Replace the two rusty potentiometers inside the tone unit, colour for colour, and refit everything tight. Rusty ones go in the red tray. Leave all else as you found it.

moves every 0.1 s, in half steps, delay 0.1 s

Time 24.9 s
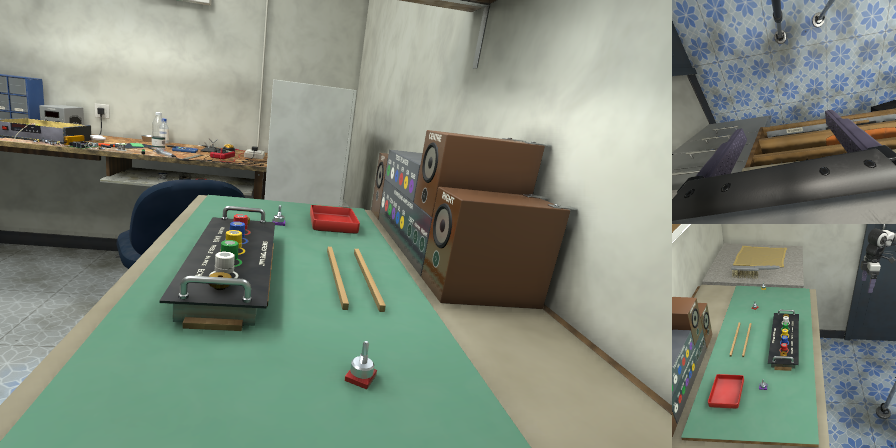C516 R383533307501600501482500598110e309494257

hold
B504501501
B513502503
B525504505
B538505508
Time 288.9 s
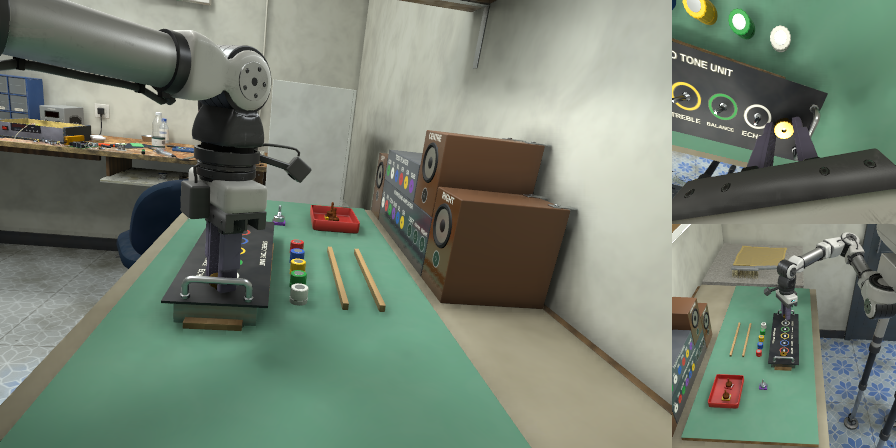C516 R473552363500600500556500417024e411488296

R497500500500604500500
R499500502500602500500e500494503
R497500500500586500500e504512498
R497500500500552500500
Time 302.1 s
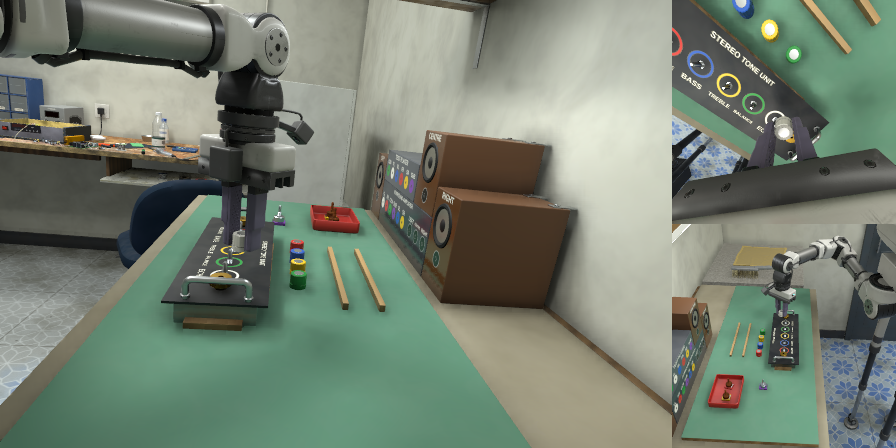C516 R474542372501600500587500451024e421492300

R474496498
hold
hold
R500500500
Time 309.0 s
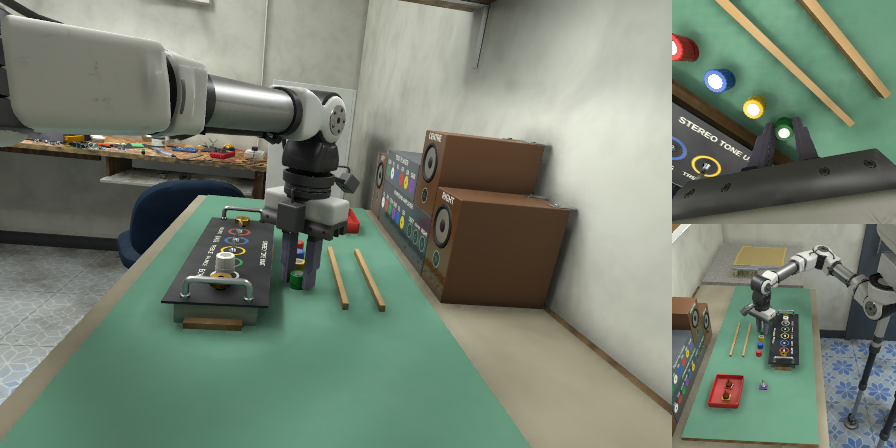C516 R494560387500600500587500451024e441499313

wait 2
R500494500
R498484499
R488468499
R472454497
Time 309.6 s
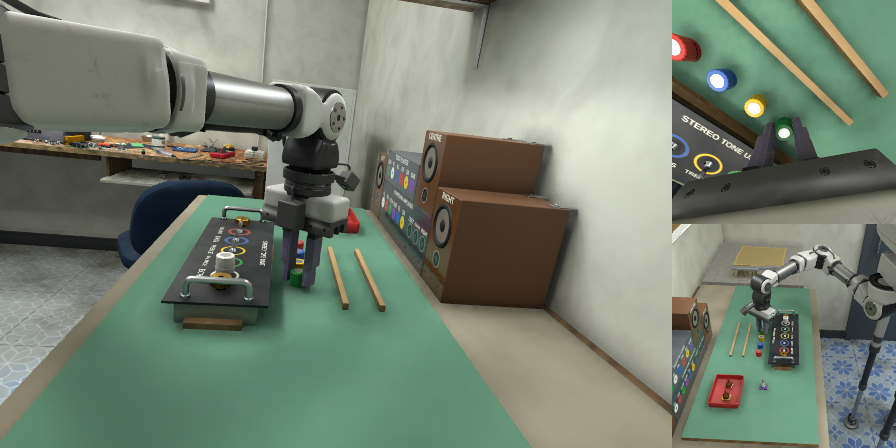C516 R494559387500600500587500451024e440498313

R446442492
R424440488
R414448488e454480468
R418460488e455484471
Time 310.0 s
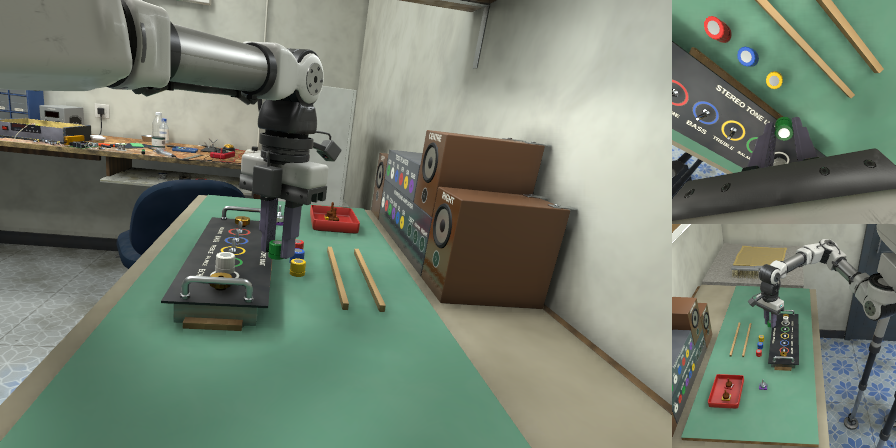C516 R484547385501600500587500451024e434492308

R433476489e462488477
R450488493
R472496497
hold
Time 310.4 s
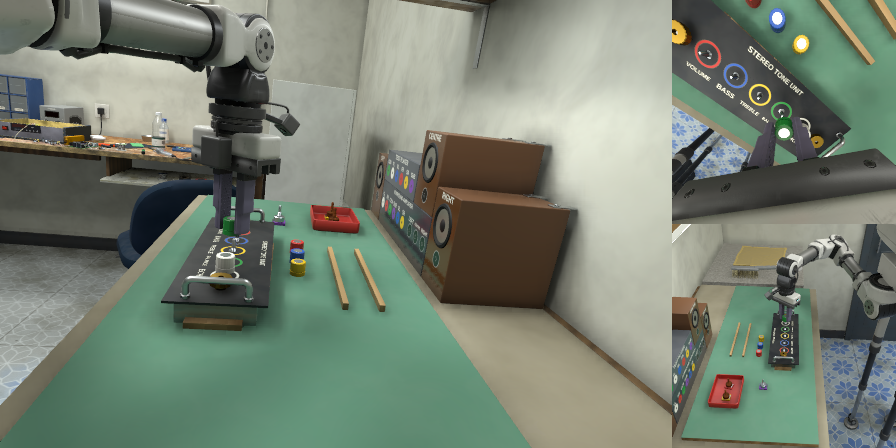C516 R469541383501600500587500451024e425489303

hold
hold
hold
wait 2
R506512505
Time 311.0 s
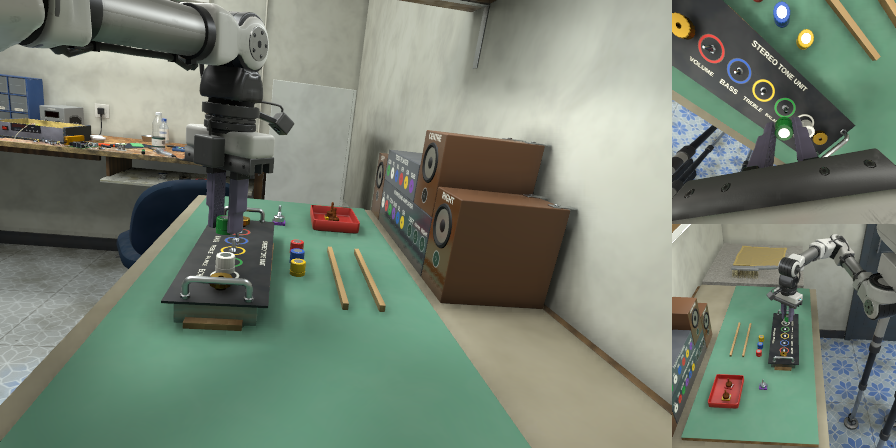C516 R468541383500600500587500451024e425489303

R513526510
R511530508
R506526505
R502520501
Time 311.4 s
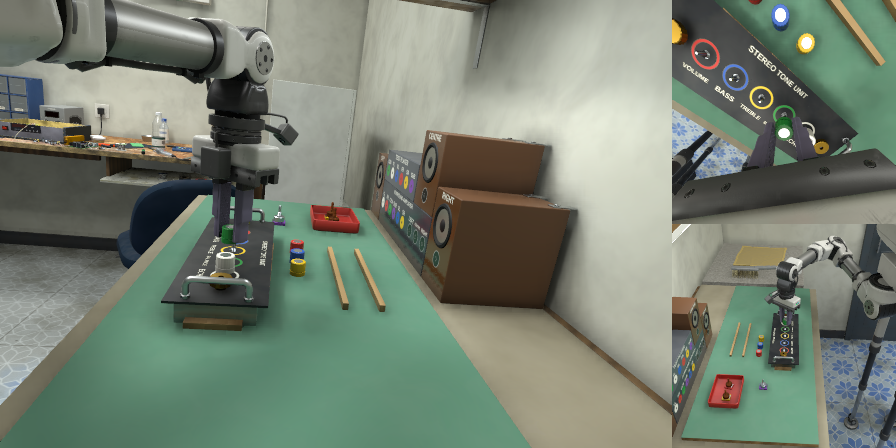C516 R470545384500600500587500451024e427491304

R502518501
R502514501
R500520500
R500524500
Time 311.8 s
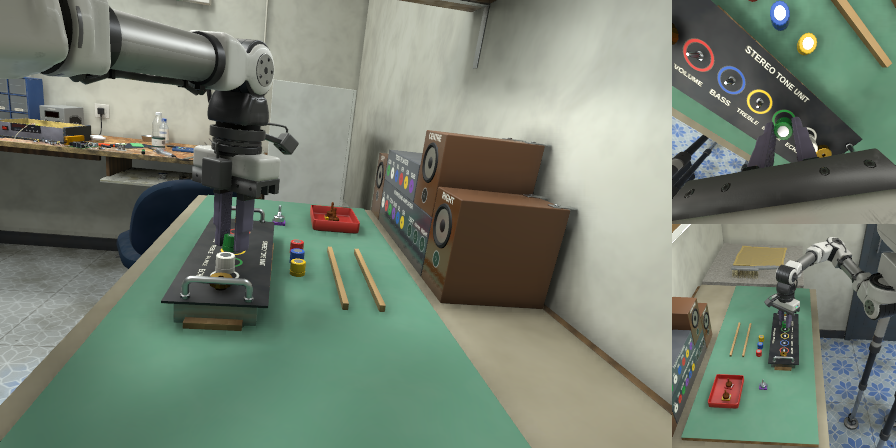C516 R470548385500600500587500451023e428492304

R502530501
R502528504
R502536504
R502538504
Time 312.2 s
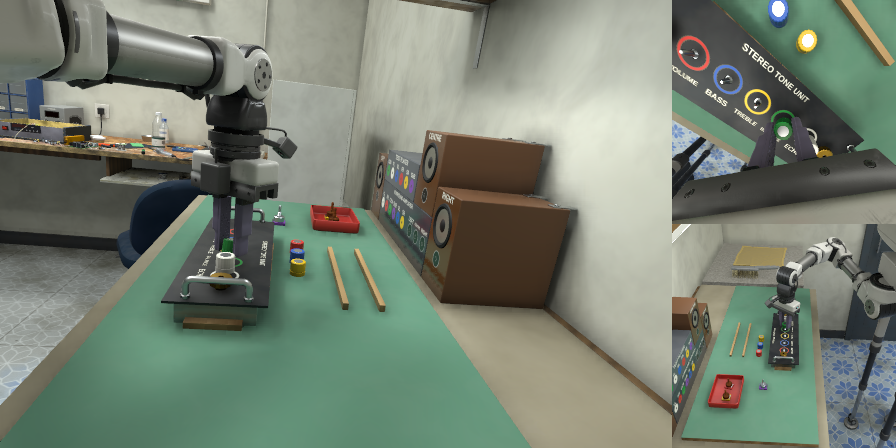C516 R470549384501600500587499450023e428493303

R502538504
hold
hold
R500516503
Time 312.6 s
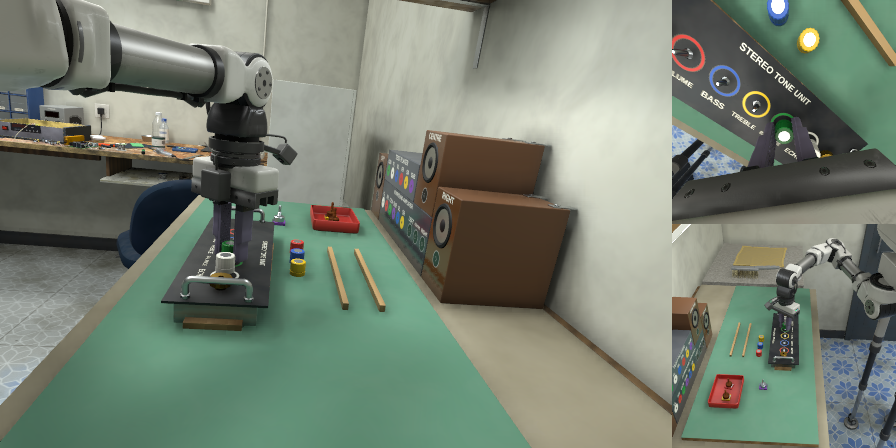C516 R470552384501600500587499450023e428494304

R500510503
R500504503
R500498503
R500496503
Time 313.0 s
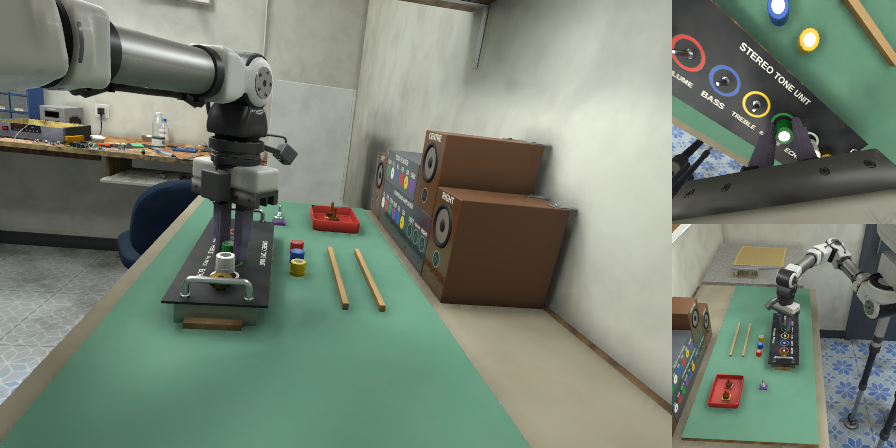C516 R470552384500600500587500451023e428494303

hold
hold
R500496503500500500512
hold
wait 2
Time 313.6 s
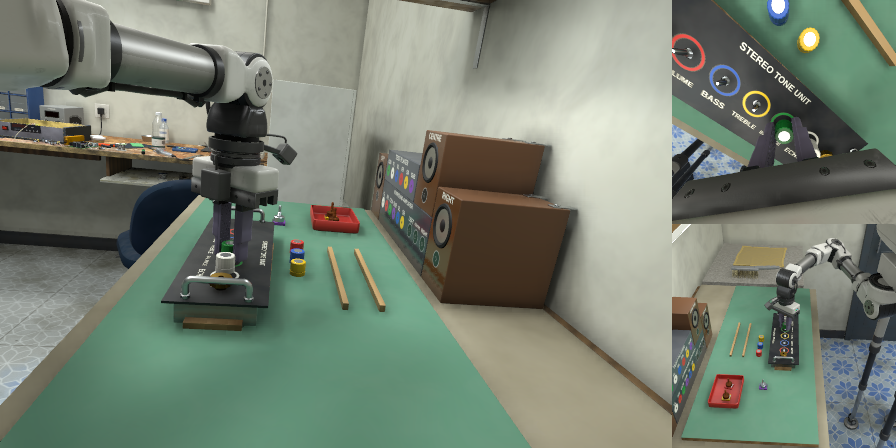C516 R470551384500600500587500451028e428493303

hold
hold
R500496500
R500490500
R500478500
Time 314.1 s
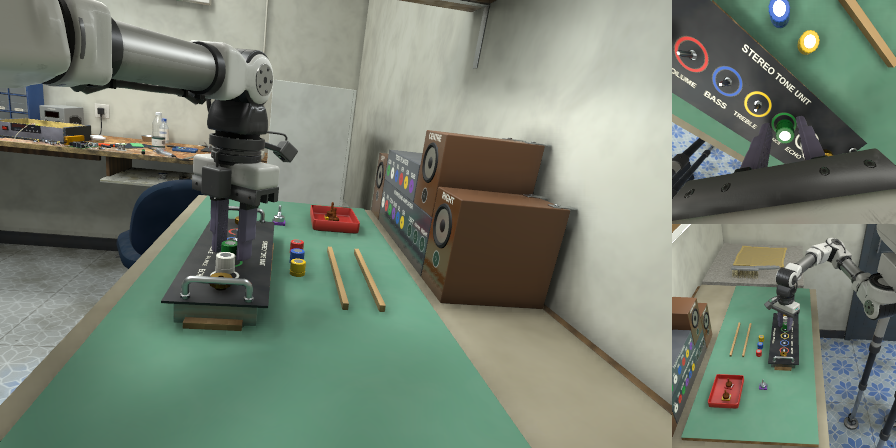C516 R470550385500600500587500451035e428493304

R500466500
R514468508
R537486521
R557506533
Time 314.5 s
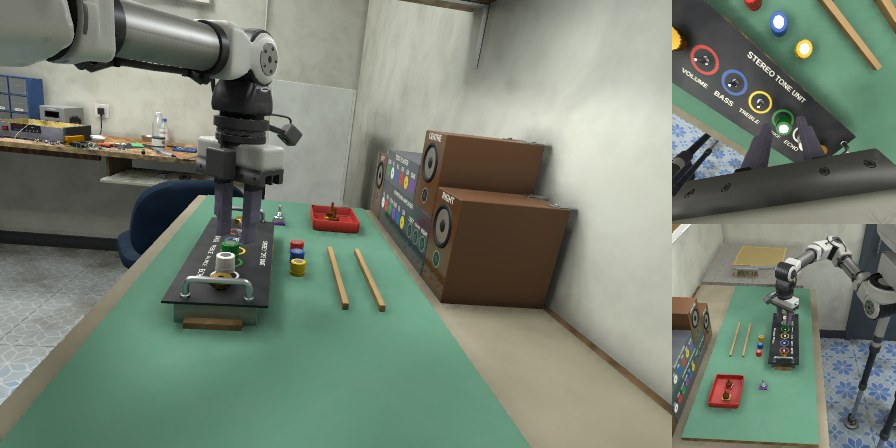C516 R472544386500600500587500451035e428490305

R568516539
R567520541
R564524538
R551526531
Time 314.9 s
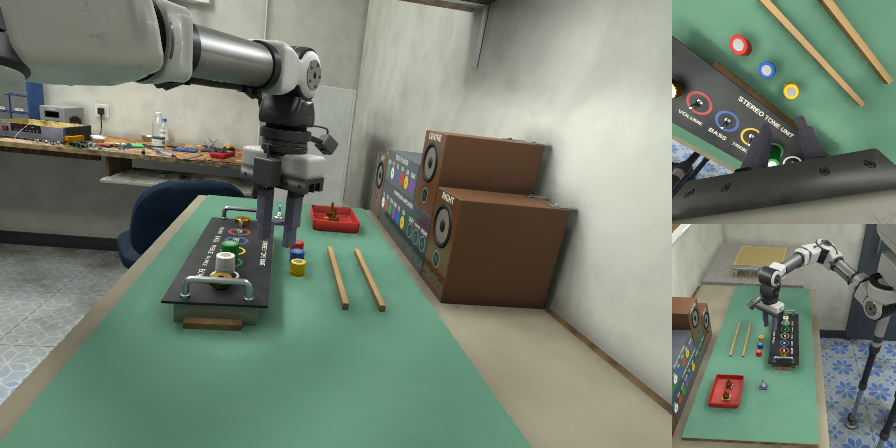C516 R486548394500600500587500451035e439491314

R537526521
R522518511
R509508504
hold
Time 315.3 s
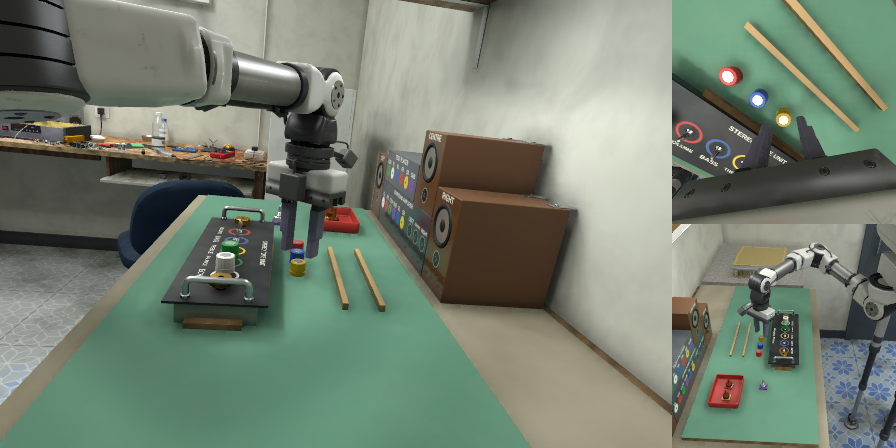C516 R493552398500600500587500451035e445494320

hold
hold
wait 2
R499512502
R499524502
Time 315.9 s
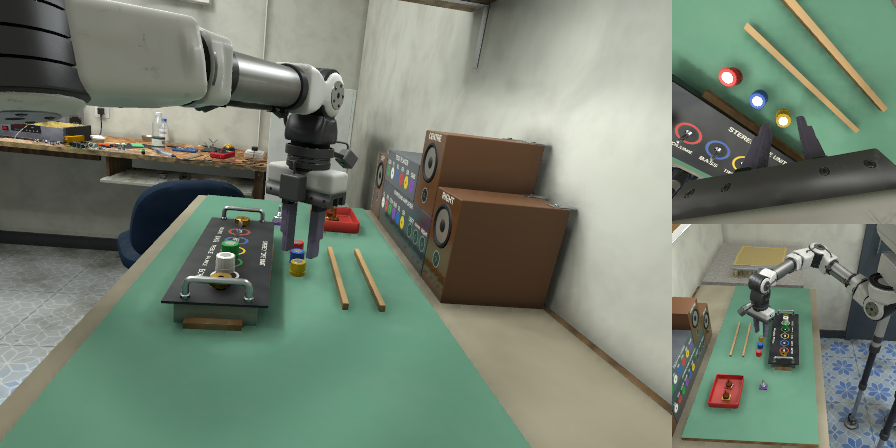C516 R493553398500600500587500451035e445494320

R499530502
R500526500
R500522500
R500516500
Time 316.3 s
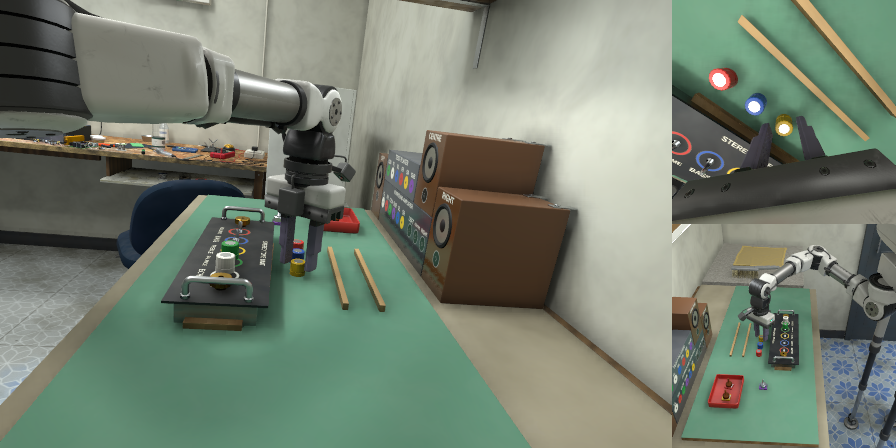C516 R493558398500600500587500451035e446497320

R500508500
R500502500
hold
hold
R500500500500500500465
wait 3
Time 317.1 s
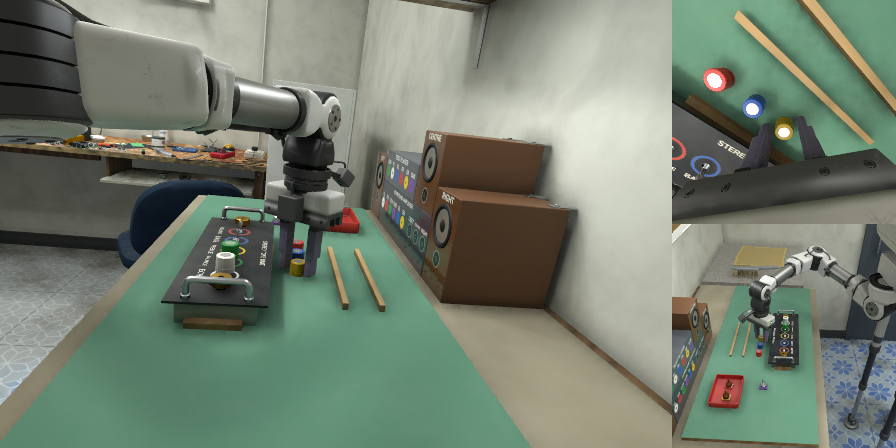C516 R493560398500600500587500451035e446498320

hold
hold
R500496500
R500490500
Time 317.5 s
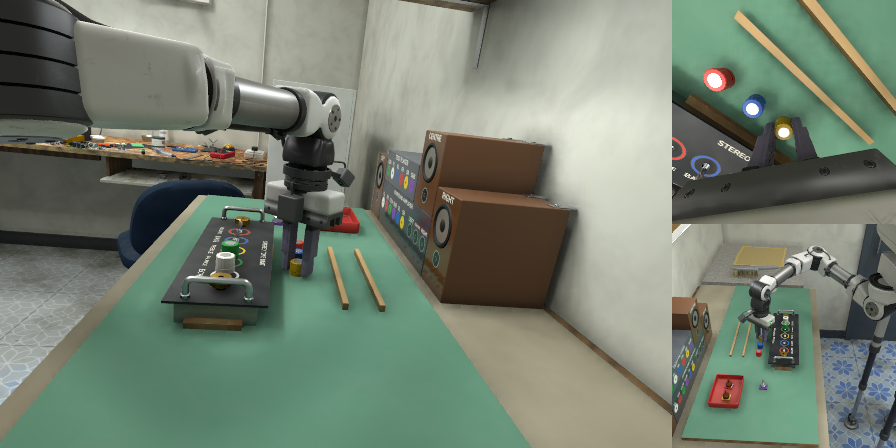C516 R493560398500600500587500451024e446498320

R493478500
R480464497
R456452495
R433444489
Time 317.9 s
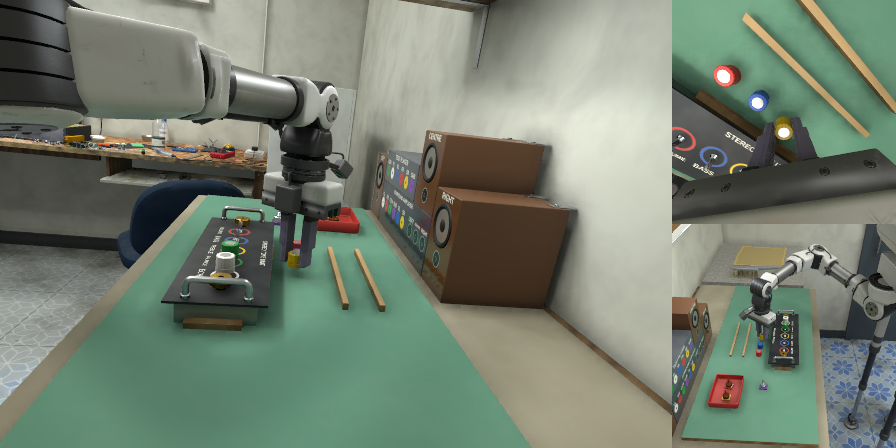C516 R491556398500600500587500451024e445495319

R418444488
R417452487
R427464490
R443478492
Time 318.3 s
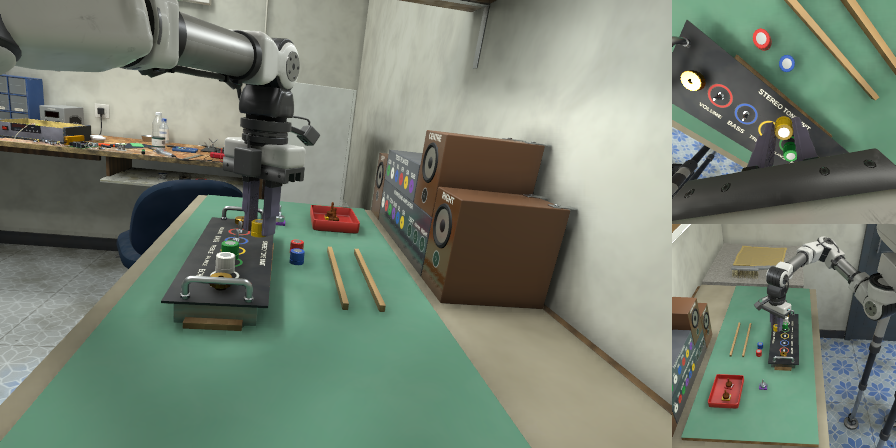C516 R475544396501600500587499451024e437488313

R464490495
hold
hold
R500500500
